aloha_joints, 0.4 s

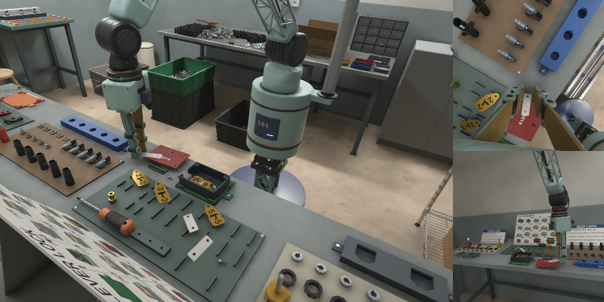R joints 14 39 106 0 37 52, 753 -182 884, -2 0 -100, -91 -41 2, 27. Torso joints 69. Base. Camera 1243 420 1386, -72 -41 -56, -52 85 5
[0.245, 0.673, 1.842, -0.006, 0.648, 0.913, 0.15, 0.069, 0.000, 0.000, 0.000]

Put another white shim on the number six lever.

[0.248, 0.670, 1.847, 0.005, 0.640, 0.901, 0.10, 0.069, 0.000, 0.000, 0.000]
